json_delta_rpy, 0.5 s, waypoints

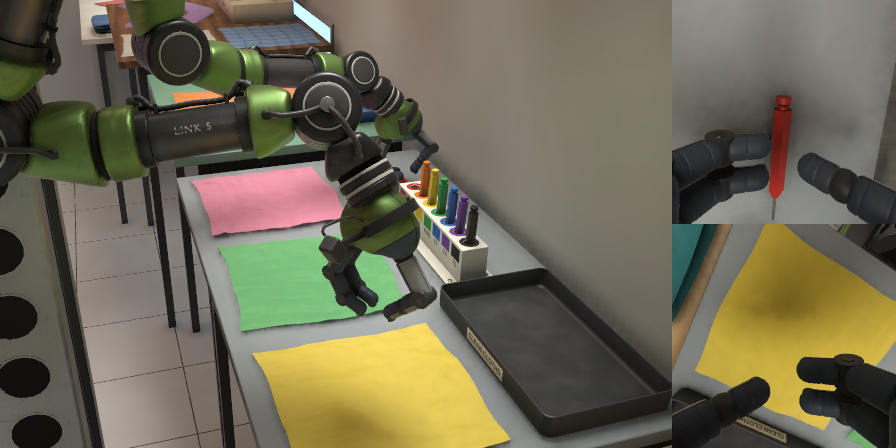R 293 -307 147, 1 0 -100, -59 81 0, 17, tips 0 -18 129, 12 17 131, -12 17 131. L 562 299 31, 18 -2 -98, 98 -9 18, 17, tips 0 17 129, 12 -16 131, -12 -16 131. Base. Camera 48 -990 634, 25 85 -46, 96 -28 0

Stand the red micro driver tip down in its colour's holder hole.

{"right": {"position": {"x": -0.1, "y": 0.0, "z": 0.0}, "thumb": {"thumb_x": 0.0, "thumb_y": -0.1, "thumb_z": -0.1}, "index": {"index_x": 0.0, "index_y": 0.1, "index_z": -0.1}, "middle": {"middle_x": 0.0, "middle_y": 0.1, "middle_z": -0.1}}, "left": {"position": {"x": -0.1, "y": 0.2, "z": -29.8}, "rotation": {"roll": -0.2, "pitch": -0.6, "yaw": 0.1}, "thumb": {"thumb_x": 0.0, "thumb_y": -0.7, "thumb_z": 0.0}, "index": {"index_x": 0.0, "index_y": -0.1, "index_z": -0.1}, "middle": {"middle_x": 0.0, "middle_y": -0.1, "middle_z": -0.1}}, "base": {"forward": 0.0, "left": 0.1, "turn_left": 0.0}}
